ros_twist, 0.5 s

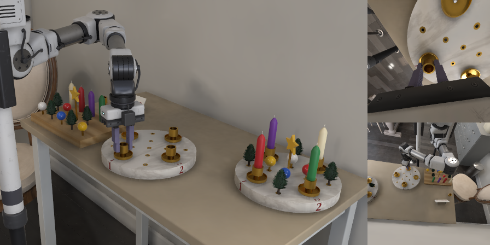R 393 -275 63, 0 -1 -100, 94 -35 0, 28. Base. Camera -397 -1040 575, 76 54 -37, 59 -80 5

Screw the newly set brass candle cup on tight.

twist: {linear: {x: 0.000, y: 0.000, z: 0.000}, angular: {x: 0.00, y: 0.00, z: 0.22}}
gripper: {position: 0.043}
cmd_vel: {linear: {x: 0.000, y: 0.000}, angular: {z: 0.000}}
